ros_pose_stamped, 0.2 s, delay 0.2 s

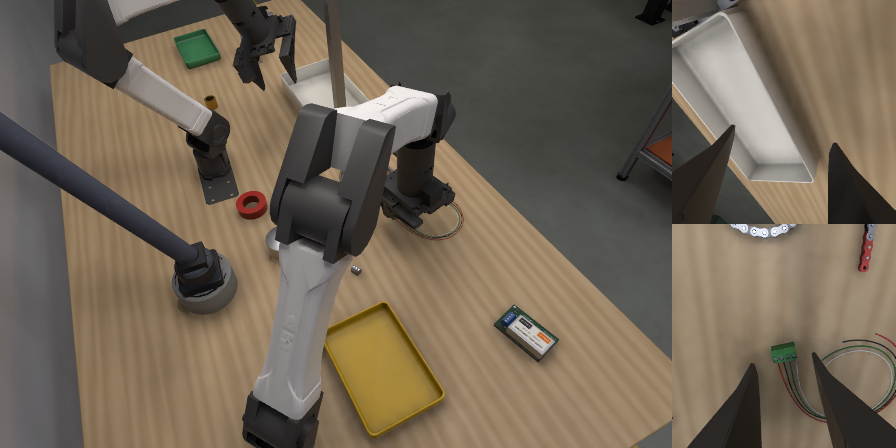R 363 23 882, 2 1 -100, 95 31 2, 44. L 243 364 978, 37 10 -92, -82 50 -28, 75. Camera 128 -466 1497, 15 62 -77, 94 -33 -8
right_pose: {position: {x: 0.3632, y: 0.0227, z: 0.8820}, orientation: {x: 0.585, y: 0.811, z: 0.010, w: 0.008}}
right_gripper: {position: 0.0440}
left_pose: {position: {x: 0.2431, y: 0.3643, z: 0.9778}, orientation: {x: -0.500, y: 0.844, z: -0.051, w: 0.189}}
left_gripper: {position: 0.0750}

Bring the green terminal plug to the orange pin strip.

right_pose: {position: {x: 0.3627, y: 0.0222, z: 0.8682}, orientation: {x: 0.582, y: 0.813, z: 0.011, w: 0.009}}
